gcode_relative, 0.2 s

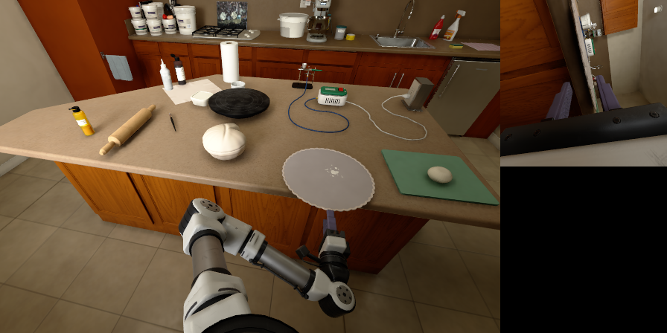R 642 -241 913, 98 -19 0, 0 0 100, 40. Base. Head 0 42. Camera 254 0 1479, 74 0 -67, 0 -100 0

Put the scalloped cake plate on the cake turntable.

G91 G1 X10.6 Y-1.8 Z0.6
